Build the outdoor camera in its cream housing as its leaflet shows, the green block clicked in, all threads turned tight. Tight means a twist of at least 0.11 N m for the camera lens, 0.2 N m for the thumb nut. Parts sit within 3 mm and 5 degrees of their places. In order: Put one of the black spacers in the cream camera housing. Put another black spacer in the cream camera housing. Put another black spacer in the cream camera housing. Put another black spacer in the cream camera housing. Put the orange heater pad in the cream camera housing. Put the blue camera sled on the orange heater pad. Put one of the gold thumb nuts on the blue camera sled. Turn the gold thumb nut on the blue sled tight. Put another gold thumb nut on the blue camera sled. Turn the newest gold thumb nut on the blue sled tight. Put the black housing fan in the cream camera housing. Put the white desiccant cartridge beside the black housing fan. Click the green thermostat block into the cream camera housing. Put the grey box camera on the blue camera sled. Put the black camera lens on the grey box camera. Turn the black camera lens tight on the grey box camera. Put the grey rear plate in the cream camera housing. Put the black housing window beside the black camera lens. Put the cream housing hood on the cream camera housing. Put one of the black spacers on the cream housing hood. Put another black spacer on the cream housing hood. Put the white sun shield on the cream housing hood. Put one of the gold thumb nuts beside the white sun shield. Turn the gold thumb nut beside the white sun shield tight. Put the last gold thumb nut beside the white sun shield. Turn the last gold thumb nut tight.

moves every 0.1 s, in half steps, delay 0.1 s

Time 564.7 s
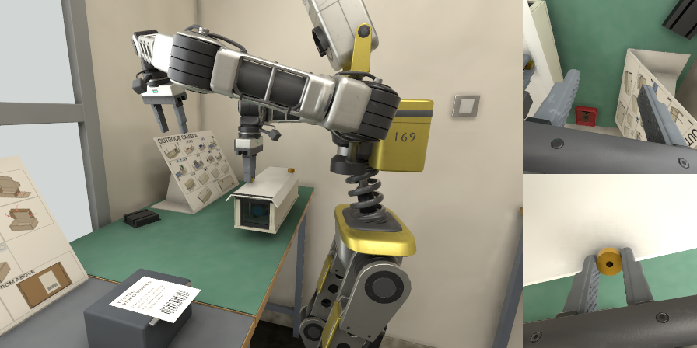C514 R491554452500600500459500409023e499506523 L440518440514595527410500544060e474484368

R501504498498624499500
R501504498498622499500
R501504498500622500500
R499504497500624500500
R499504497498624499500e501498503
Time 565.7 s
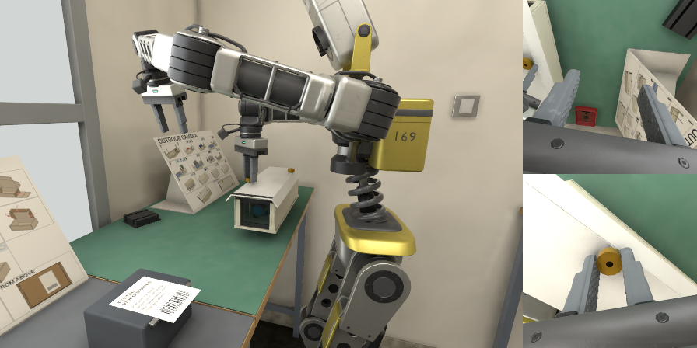C514 R492555452500600500452500588023e499505523 L440518440514595527410500544060e474483368

R498504499500624500500
R498504499500624500500
R498504499500624500500
R498504499500622500500e500496500
R497504501500614500500
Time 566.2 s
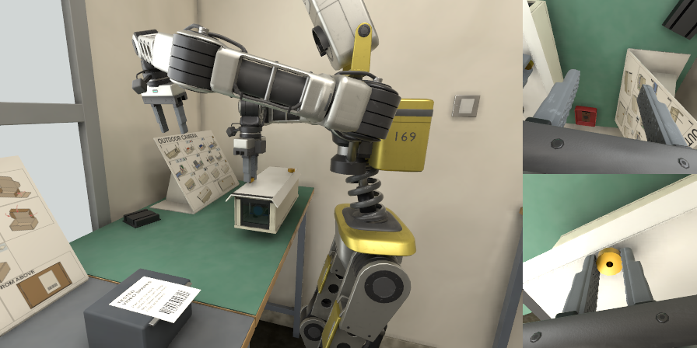C514 R492555451500600500558500582023e499506523 L440518440514595527410500544060e474483368

R497504501500574500500
R497504501500530500500
hold
hold
R497504501500452500510
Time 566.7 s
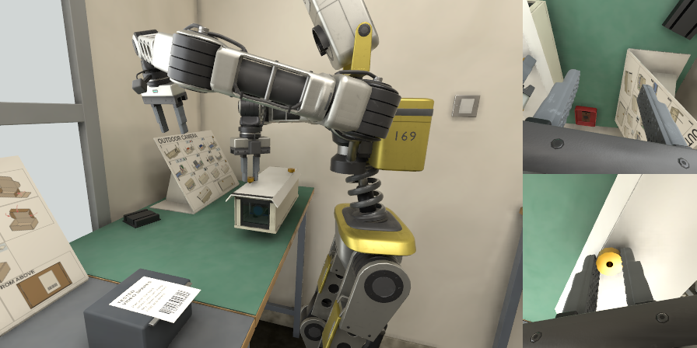C514 R492555451500600500592500540023e499506523 L440518440514595527410500544060e474483368

R497504501500402500509
R497504501500380500500
R500500500499380502500
R500498500499378502500
R500500500500378500500
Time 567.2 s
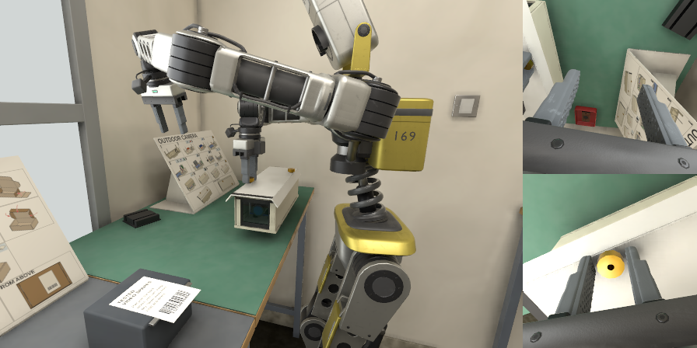C514 R491555451500600500537500593032e499506523 L440518440514595527410500544060e474483368

R500500500500378500500
R500500500500378500500
R500500500500378500500
R500500500500378500500
R500500500500380500500
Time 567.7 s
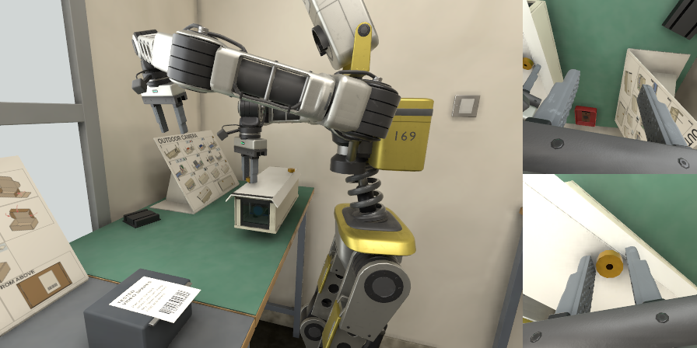C514 R491555452500600500433500574032e499506523 L440518440514595527410500544060e474483368

R500500500499380502500
R500500500499378502500e501494503
R500500500500378500500
R500500500500378500500
R500500500500378500500
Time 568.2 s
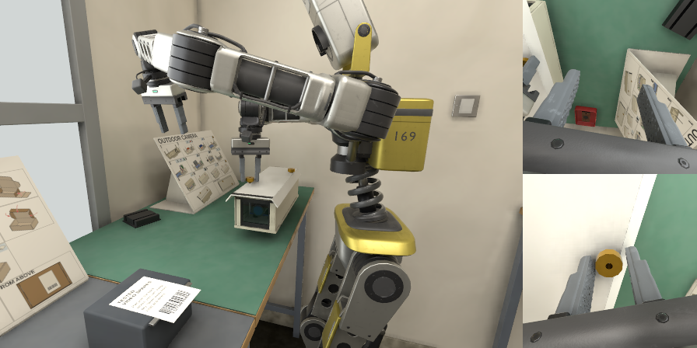C514 R491555452500600500404500473032e499505523 L440518440514595527410500544060e474483368

R500500500500378500500
R500500500500378500500
R500500500500378500500
R500500500500380500500
R500500500500380500500
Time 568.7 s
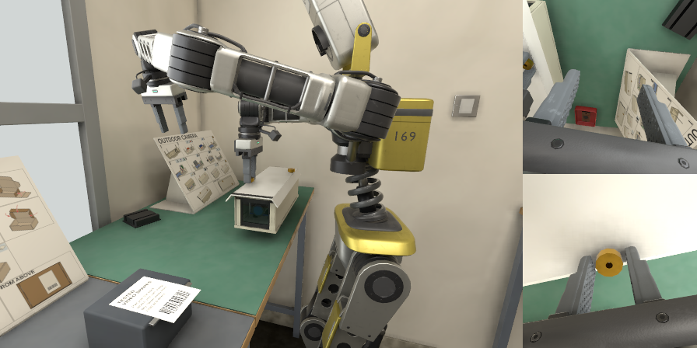C514 R491555452500600499481499402032e499506523 L440518440514595527410500544060e474483368

R500500500500378500500
R500500500502378501500
R500500500502394501484
R500500500500476500500e499492497
R500500500500566500500
